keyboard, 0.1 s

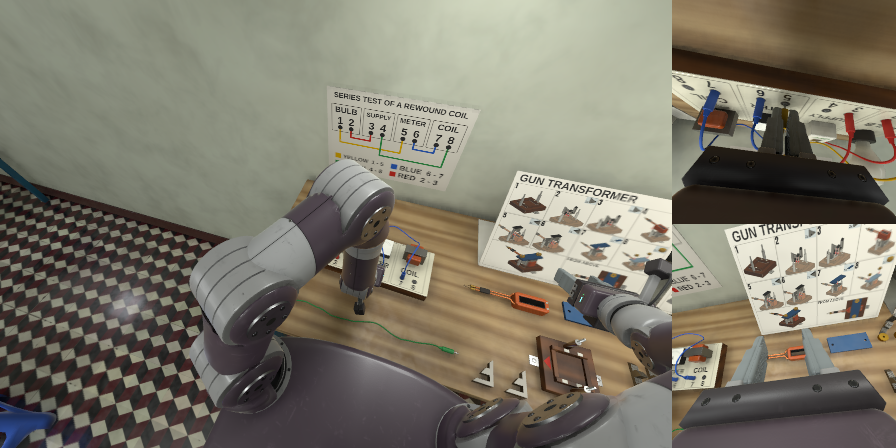R 500 537 263, 23 61 76, 96 0 -29, 49. L 93 715 397, 22 77 59, -94 0 35, 10. Base. Camera 783, 0 80 61, 100 0 0

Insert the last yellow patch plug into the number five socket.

L> f3 x10
